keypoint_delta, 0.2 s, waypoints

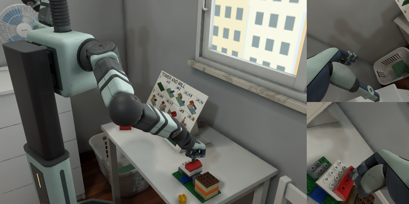R 157 689 898, 3 100 3, 84 -4 53, 0, tips 18 37 67, 16 33 101, 5 37 62, -8 34 56. L -483 326 1486, 0 100 0, -67 0 -75, 81, tips 13 10 103, 18 -89 104, 3 -90 105, -11 -90 102. Base. Camera 792, -1 43 90, 100 1 0

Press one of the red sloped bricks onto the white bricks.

R495520495495499495495500495t500501500i496520506m500500500r500500500 L502499500500501499500501499 B500500500
